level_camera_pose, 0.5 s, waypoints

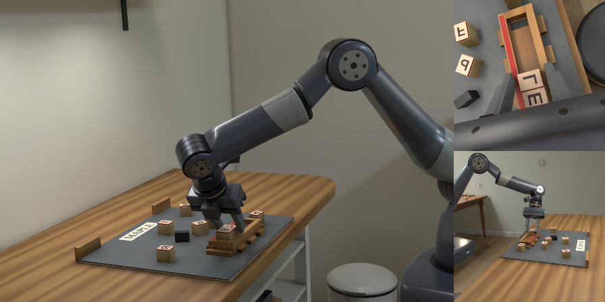R -17 428 1291, 25 81 53, 91 -1 -41, 43. Camera 485, -1 20 98, 100 5 0
R496607573525581553591499459043

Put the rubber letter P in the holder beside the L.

R494599575518581556596500470043
